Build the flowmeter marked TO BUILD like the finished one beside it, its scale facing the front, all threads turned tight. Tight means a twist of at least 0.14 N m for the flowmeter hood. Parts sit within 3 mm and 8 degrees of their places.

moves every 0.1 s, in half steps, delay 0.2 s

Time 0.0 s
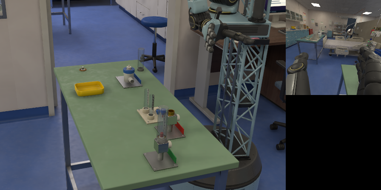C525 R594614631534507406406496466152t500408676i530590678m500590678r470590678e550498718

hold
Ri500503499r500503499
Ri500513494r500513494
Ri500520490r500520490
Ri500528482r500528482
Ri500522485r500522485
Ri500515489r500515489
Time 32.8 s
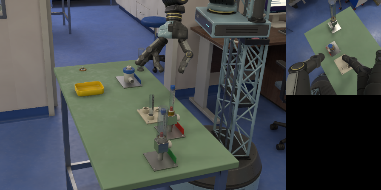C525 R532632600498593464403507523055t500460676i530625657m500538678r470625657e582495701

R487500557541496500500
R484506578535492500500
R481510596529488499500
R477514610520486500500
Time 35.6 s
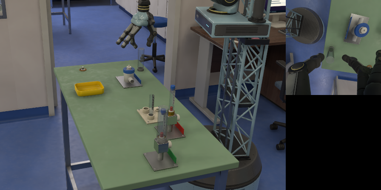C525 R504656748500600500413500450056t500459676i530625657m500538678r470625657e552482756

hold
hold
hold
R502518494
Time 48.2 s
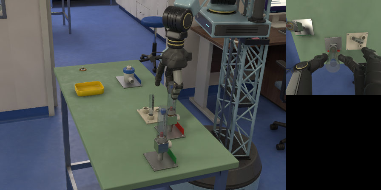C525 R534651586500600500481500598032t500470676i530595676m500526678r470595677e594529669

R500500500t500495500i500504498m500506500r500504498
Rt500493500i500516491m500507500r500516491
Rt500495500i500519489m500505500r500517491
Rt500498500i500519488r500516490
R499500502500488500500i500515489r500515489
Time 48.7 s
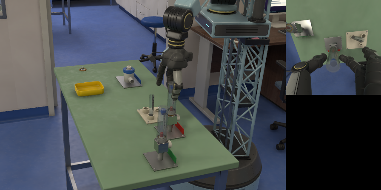C525 R534651586500600500480500598042t500466675i530603672m500531678r470603672e594529669

R499500502500466500500i500511491r500512490
R499498502500440500500i500507494r500509492
R499498502502418501500r500505496e479492508
R500498500502406501500i500502498r500503498
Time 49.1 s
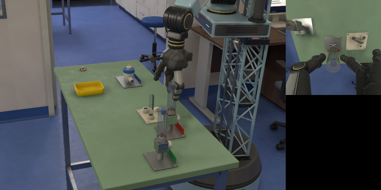C525 R534651586500600500459500591044t500465675i530622659m500532678r470622659e591528670

R500500500500402500500
R500500500501402498500
R499500502501402498500
R500500500500402500500
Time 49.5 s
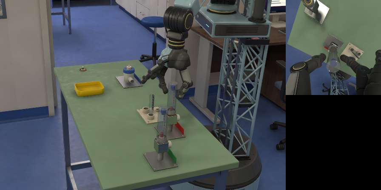C525 R534651586500600500414500552044t500465675i530624657m500532678r470625657e585526673

R500500500500402500500
R499498502500404500500
R499500502500404500500
R499500502501402498500
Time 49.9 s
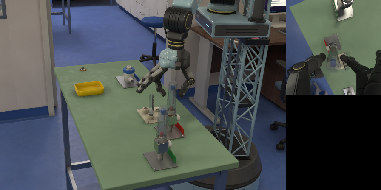C525 R534651586500600500403500475044t500465675i530624657m500532678r470625657e577525676

R502500501501402498500
R499500502500404500500
R499500502500404500500
R499500502500402500500
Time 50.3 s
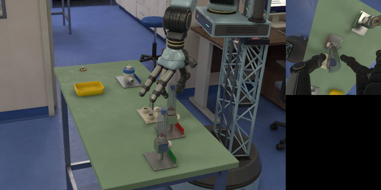C525 R534651586500600500442500418044t500465675i530624657m500532678r470625657e570524679

R500500500502402501500e472506510
R500502500502402501500
R502500501501404498500
R499500502501404498500
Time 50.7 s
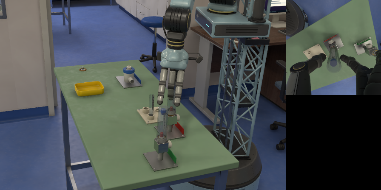C525 R534651586499600500500500400044t500465675i530624657m500532678r470625657e563525681

R498498504500402500500
R502500501500402500500
R502500501500402500500
R499500502500404500500
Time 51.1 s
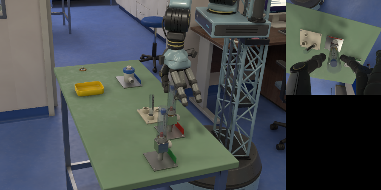C525 R534651586500600500572500430044t500465675i530624657m500532678r470625657e556526685

R499500502500404500500
R500500500503402499500
R500500500503402499500
R500502500500404500500
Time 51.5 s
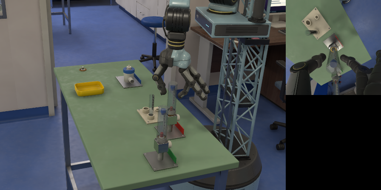C525 R534651586500600500599500484044t500465675i530624657m500532678r470625657e549529687

R501502503500404500500
R499500502500406500500m500499500
R500500500501418498500t500503500m500496500
R500500500501434498500t500507500m500495500
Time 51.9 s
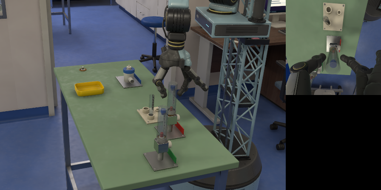C525 R534651586500600500581500558044t500465675i530624657m500532678r470625657e542533690

R499500502500458500500t500509500
Rt500504500m500495500
Rt500499500m500499500
Rt500502499i500499502m500494498r500499501
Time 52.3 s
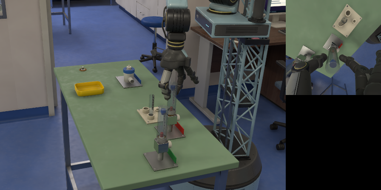C525 R533651586500600500558500582034t500470675i530624657m500528678r470625657e539535691

Rt500510497i500496503m500485495r500496503
R502498501t500517494i500493506m500475490r500492506
Rt500518494i500492506m500475490r500492507
R503496499t500519494i500492506m500474490r500492506
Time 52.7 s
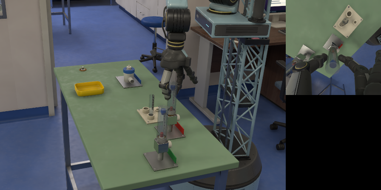C525 R534651586500600500558500581029t500471675i530622659m500524677r470622659e539535691

Ri500492506r500492506
Ri500492505r500492506
Ri500492505r500498502
Ri500492505
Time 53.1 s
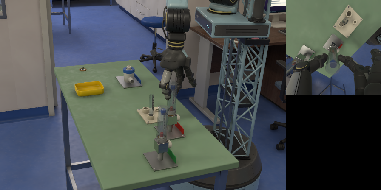C525 R534651586500600500558500581028t500472675i530613666m500523677r470609670e539535691

R504496502500508500500i500492505m500474489
R504496502500530500500i500492504r500499500
R503496499500554500500i500492504r500498501
R503496499497578501500i500493504r500496502
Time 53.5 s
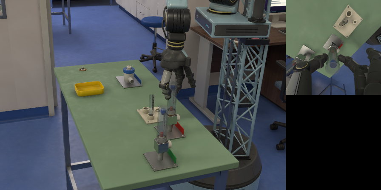C525 R534651586500600500562500579028t500472675i530603672m500523677r470608670e540534690

R503496499497592501500i500495503r500495503
R503496499500598500500
R501496498500598500500r500495502
R500494500500598500500
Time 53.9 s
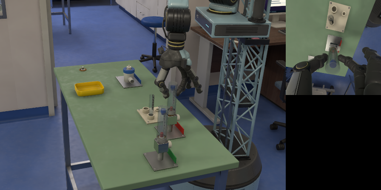C525 R534651586500600500594500534028t500472675i530596676m500523677r470604672e545531688

R500494500499596502500
R500496500499596502500t500517494m500475490r500495502
R500494500499596502500
R500494500500596500500
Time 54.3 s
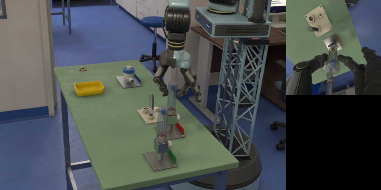C525 R534652585500600500594500466028t500472675i530595676m500523677r470599674e552528686

R500494500500596500500
R499494502499596502500
R499494502499598502500
R499494502499598502500t500516494m500476490
